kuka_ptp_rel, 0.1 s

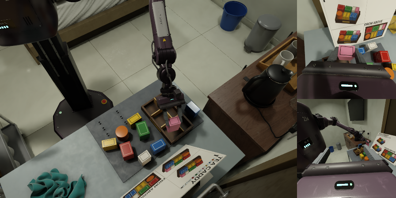R joints 37 97 -55 136 -2 52 -104, 319 -97 477, -8 99 -7, 99 8 -11, 110. L joints 75 86 -111 93 -7 -6 -88, 547 499 197, 73 -1 -68, -1 -100 0, 50. Torso joints 896. Base. Camera 845 272 1015, -46 16 -87, 29 96 2

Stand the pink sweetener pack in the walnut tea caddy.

L: PTP_REL {A1 -0.76, A2 0.30, A3 0.23, A4 -0.94, A5 0.20, A6 -1.56, A7 2.53}
L: GRIP(46.2)
